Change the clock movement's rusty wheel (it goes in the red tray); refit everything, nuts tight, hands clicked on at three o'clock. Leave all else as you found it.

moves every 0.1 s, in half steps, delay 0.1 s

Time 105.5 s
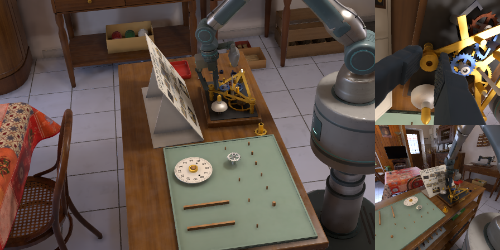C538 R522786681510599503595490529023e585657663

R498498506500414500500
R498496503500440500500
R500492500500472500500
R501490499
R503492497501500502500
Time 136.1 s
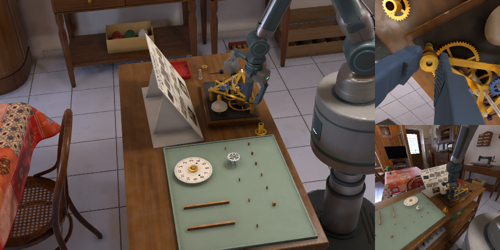C538 R555787658491599505412489546023e608640651

R501498488500400500500
R503498489500398500500
R505498489500396500500
R507498488500394500500
R511498490500392500500
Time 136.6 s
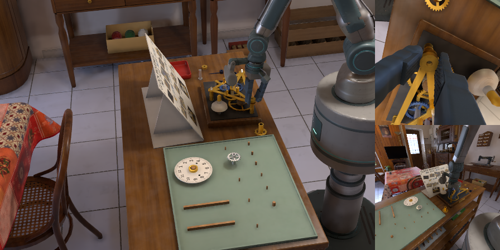C538 R555787655490599497407489465023e608640652

R511498492500390500500
R513498493500390500500
R515498495499390498500
R515498498499388498500
R515498500500388500500
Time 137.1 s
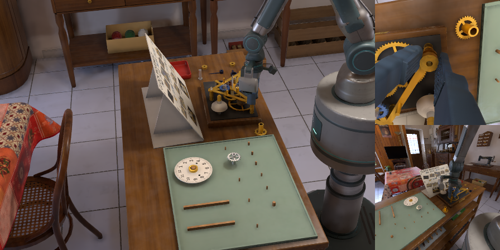C538 R558787653499599490490490401023e607640653

R514498503500388500500
R513498505500388500500
R512498508500388500500
R511498509500388500500
R509498511500388500500
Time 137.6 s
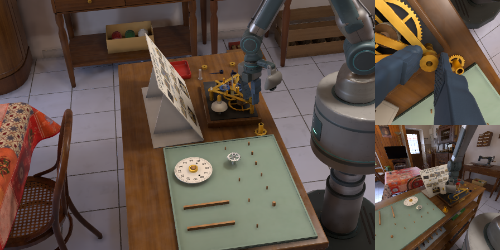C538 R561787654508599494580490441023e605641653

R506498511500390500500
R503498512500390500500
R501498512500388500500
R498498512500388500500
R496498509500390500500
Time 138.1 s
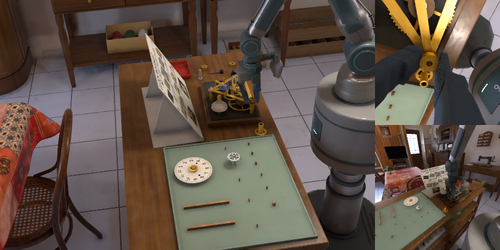C538 R561787657510599503595490529023e605641651

R496498509502398501500
R496498507502412501500
R497496503500440500500
R500492500500472500500
R502492499
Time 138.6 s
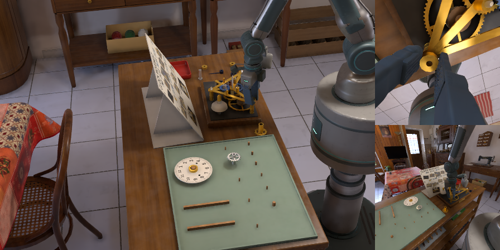C538 R560786659506599509549489586023e605641650

R502494499
hold
hold
R502476499
R502456499500504500500
R502454487498524501500
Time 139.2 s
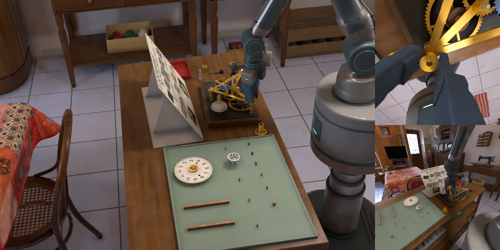C538 R559783659505599509549489587023e608640650

R502468476500548500500
R502490463500568500500
R501506457500578500500
R501514455500584500500
R502516453498584499500
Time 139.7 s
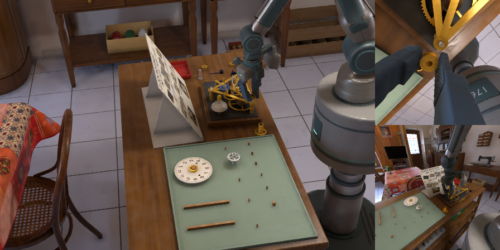C538 R559779649509599505590489542023e610639647

R504516453497584501500
R503514455498584501500
R502514456500586500500
R501514456500586500500
R501516455498584500500
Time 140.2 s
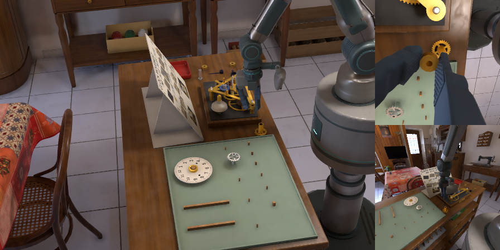C538 R560784638510599498596490473023e607640644

R501516455498584501500
R501514456498584501500
R498514456498584501500
R500514456499584501500
R500514457500586500500
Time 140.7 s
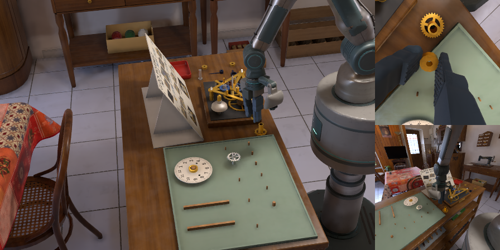C538 R559788626505599491549490414023e604642640

R501514456500586500500
R500514456500584500500
R499514458498584502500
R499516460498582502500
R500526465500574500500
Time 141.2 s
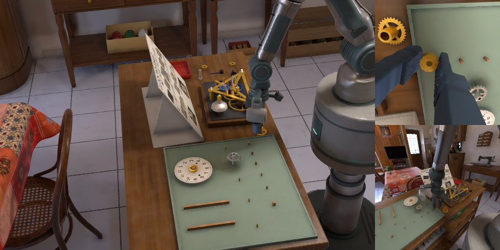C538 R559793614497599490474490404023e602644633

R500538470500560500500
R501544484498534501500
R502542496498512501500
R502536503
R501528502
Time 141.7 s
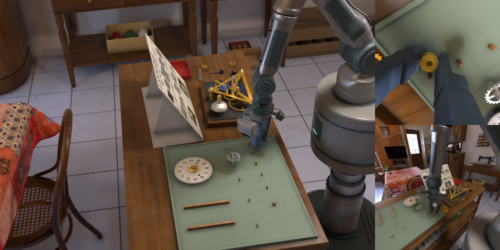C538 R559804609494599491442490419023e595650627

R501514502
hold
R503500500
hold
R503500500500500500510
R503500500500500500508
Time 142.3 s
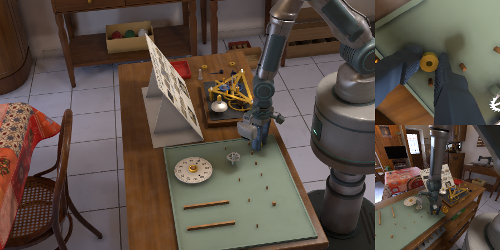C538 R559807609494599491442490419023e592652626

hold
hold
R503498500
R500484497
R499464496
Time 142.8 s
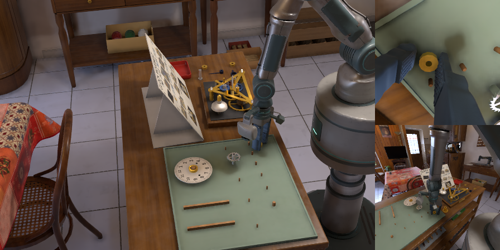C538 R559806609494599492442490419031e593652626

R499438498
R501422504500498500500
R498410518500494500500
R496412535502490499540
R490430563503482498540
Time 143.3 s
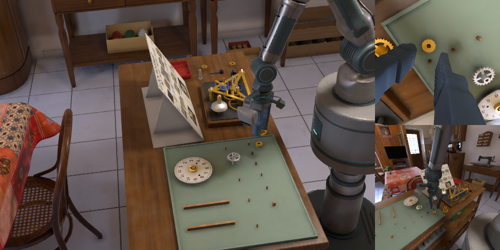C538 R558788611494599491445490417031e605643631

R485454586503472498540
R481468600503468498533
R482474602505468497500
R484476601505470498500
R483474601506468500500
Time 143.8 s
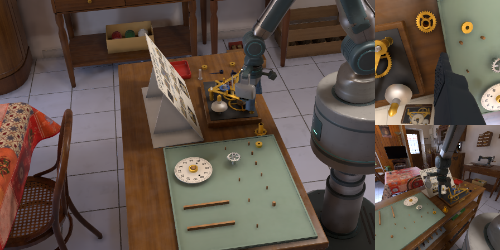C538 R553777637498600494470493405085e613637645

R482474600506468500500
R481474602506468499500
R481474601506468499500
R481476599508470499500
R484486587508474499500
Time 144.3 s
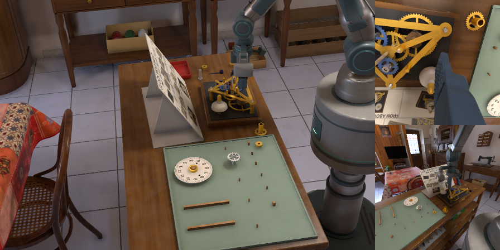C538 R548771661500600497496497400085e613637652

R488498570506478500500
R493516540504486500500
R497528514
R502522500
hold
